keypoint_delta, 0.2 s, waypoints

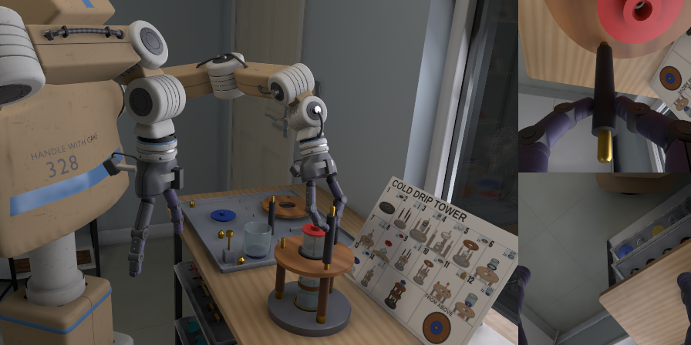R -144 368 692, 0 100 0, 28 0 96, 126, tips 0 -74 146, 0 74 147. L 169 423 920, 25 90 -34, 79 2 61, 13, tips 0 15 145, 0 -14 146. Base. Camera 687, 2 33 95, 100 -5 0

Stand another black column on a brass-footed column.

R500500500i500500500 L501506500489500493509500508t500475487i500537477 B500500500
